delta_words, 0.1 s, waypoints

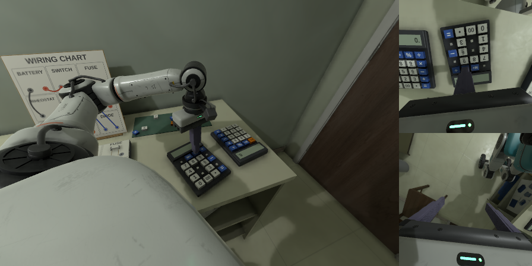R 444 111 -241, 0 100 0, -66 0 75, 128. L -14 384 370, 0 100 0, -80 0 -60, 0. Base. Head 49 40. Camera 436, 0 64 77, 100 0 0

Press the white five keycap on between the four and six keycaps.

R right 0 L left 4 up 7 away 5 tipaway 0 open 30 B500500500 E499500
